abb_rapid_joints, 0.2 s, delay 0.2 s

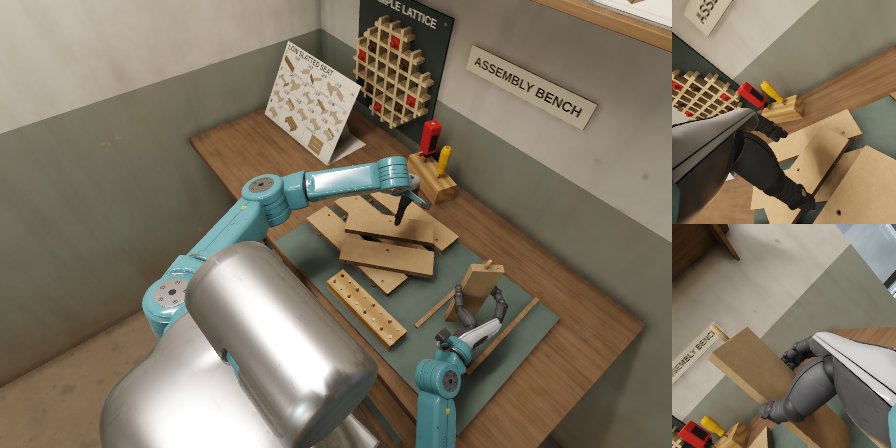R joints 16 11 -31 116 -41 -42 138, 563 -92 184, 77 64 0, 64 -77 0, 59, tips 15 9 124, 23 83 125, 7 83 126. L joints 90 26 -73 75 47 -84 61, 657 177 189, 0 0 -100, -96 -27 0, 91, tips 15 7 124, 23 -96 127, 6 -101 125. Torso joints 312. Base. Camera 18 -170 959, 47 44 -77, 68 -73 0
T_ROB_R: MoveAbsJ [15.5,11.4,-30.6,115.8,-41.0,-42.3,138.2], vmax, fine, tool0;
T_ROB_R: g_MoveTo 59.5;
T_ROB_R: Set_thumb [15.4,8.7,124.5];
T_ROB_R: Set_index [23.4,83.1,125.3];
T_ROB_R: Set_middle [6.9,83.2,125.5];
T_ROB_L: MoveAbsJ [89.8,25.7,-73.0,75.0,47.4,-83.6,61.4], vmax, fine, tool0;
T_ROB_L: g_MoveTo 90.9;
T_ROB_L: Set_thumb [15.0,7.3,124.1];
T_ROB_L: Set_index [23.4,-96.1,127.1];
T_ROB_L: Set_middle [6.4,-101.1,125.5];
Set_torso [311.6];
Set_base [0.0,0.0,0.0];

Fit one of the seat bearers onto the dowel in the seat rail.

T_ROB_R: MoveAbsJ [15.4,11.3,-30.5,115.5,-41.1,-42.1,138.5], vmax, fine, tool0;
T_ROB_R: g_MoveTo 44.5;
T_ROB_R: Set_thumb [17.8,49.5,114.5];
T_ROB_R: Set_index [21.6,61.7,122.3];
T_ROB_R: Set_middle [6.1,63.2,121.2];
T_ROB_L: MoveAbsJ [83.9,24.2,-76.2,65.1,40.6,-79.8,72.1], vmax, fine, tool0;
T_ROB_L: g_MoveTo 91.1;
T_ROB_L: Set_thumb [14.9,6.8,123.6];
T_ROB_L: Set_index [24.0,-100.7,125.2];
T_ROB_L: Set_middle [6.3,-101.3,125.5];
Set_torso [312.4];
Set_base [0.0,0.2,0.0];
